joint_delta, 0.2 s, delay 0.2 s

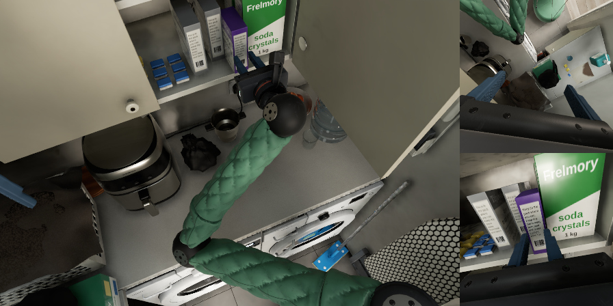R joints 69 -3 37 133 -30 -91 142, 569 -635 1589, 70 -71 -10, -71 -70 0, 28. L joints 154 9 -118 70 -28 103 -128, 637 -72 1792, 0 0 -100, 0 100 0, 110. Torso joints 829. Camera 350 -118 2088, 26 -44 -86, -92 -39 -7

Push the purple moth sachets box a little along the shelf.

R485493509509509507499490 L500500500499500501500500 T499
